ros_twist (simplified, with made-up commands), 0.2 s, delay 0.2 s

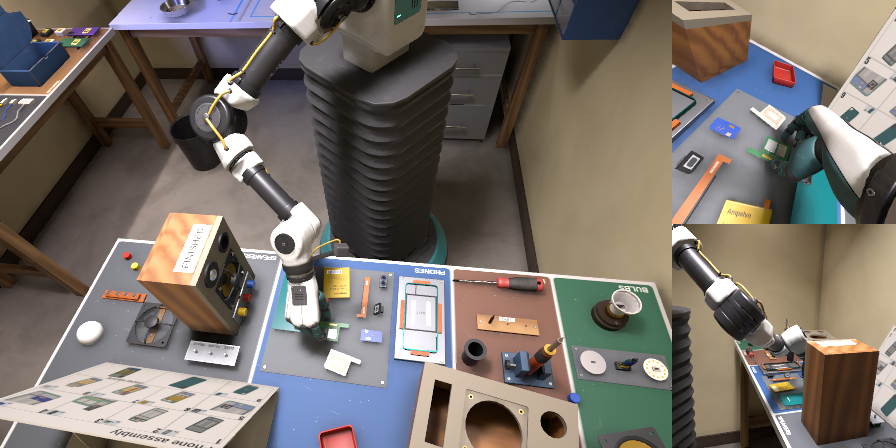R 343 -536 42, 19 16 -97, 64 -76 0, 22, tips 15 21 125, 15 72 125, 6 44 74, -10 40 66, -22 39 59. Base. Camera 650 -675 867, -49 33 -81, 66 75 -9

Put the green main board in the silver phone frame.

twist: {linear: {x: -0.001, y: 0.002, z: -0.040}, angular: {x: 0.00, y: 0.00, z: 0.00}}
gripper: {position: 0.022}
thumb: {thumb_x: 0.000, thumb_y: 0.000, thumb_z: 0.000}
index: {index_x: 0.000, index_y: 0.000, index_z: 0.000}
middle: {middle_x: 0.000, middle_y: 0.000, middle_z: 0.000}
ring: {ring_x: 0.000, ring_y: 0.000, ring_z: 0.000}
little: {little_x: 0.000, little_y: 0.000, little_z: 0.000}
cmd_vel: {linear: {x: 0.000, y: 0.000}, angular: {z: 0.00}}
